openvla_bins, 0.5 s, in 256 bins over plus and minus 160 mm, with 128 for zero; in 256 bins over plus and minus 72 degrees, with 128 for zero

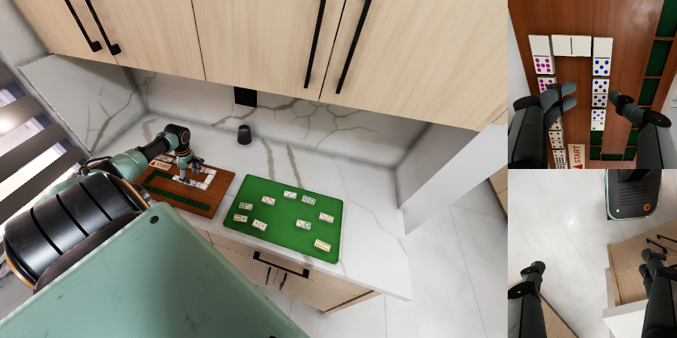R 322 519 431, 8 69 72, -73 -46 52, 126, tips 0 -75 146, 12 74 147, -12 74 147. L -276 30 917, -1 65 76, -36 71 -61, 43, tips 0 31 146, 12 -30 147, -12 -30 147. Base. Head 40 50. Camera 783, 0 -65 -76

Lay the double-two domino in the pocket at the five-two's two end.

128 128 128 128 128 128 255 128 128 128 128 128 128 128 128 128 224 139 118 128 127 126 88 128 128 128 128 128 128 128 128 128 128 128 128 128 128
